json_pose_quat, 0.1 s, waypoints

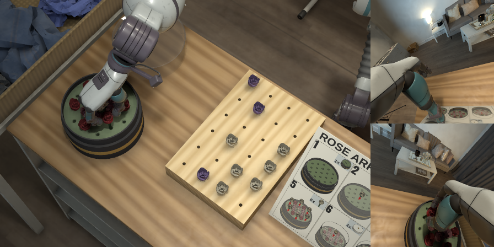R 642 -760 153, 0 0 -100, 71 -70 0, 15, tips 22 34 153, 23 82 154, 9 56 79. L 831 -53 295, 0 0 -100, -100 0 0, 119, tips 21 13 152, 30 -130 154, 6 -130 154. Camera 1223 -335 1441, -43 -16 -89, -30 95 -3
{"right": {"position": [0.642, -0.760, 0.153], "rotation": [0.000, 0.923, 0.386, 0.002], "gripper": 0.015, "thumb": [0.022, 0.034, 0.153], "index": [0.023, 0.082, 0.154], "middle": [0.009, 0.056, 0.079]}, "left": {"position": [0.831, -0.053, 0.295], "rotation": [0.000, 0.707, -0.707, 0.000], "gripper": 0.119, "thumb": [0.021, 0.013, 0.152], "index": [0.030, -0.130, 0.154], "middle": [0.006, -0.130, 0.154]}}

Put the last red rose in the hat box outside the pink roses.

{"right": {"position": [0.641, -0.761, 0.123], "rotation": [-0.002, 0.922, 0.386, 0.002], "gripper": 0.001, "thumb": [0.022, 0.043, 0.151], "index": [0.025, 0.073, 0.152]}}
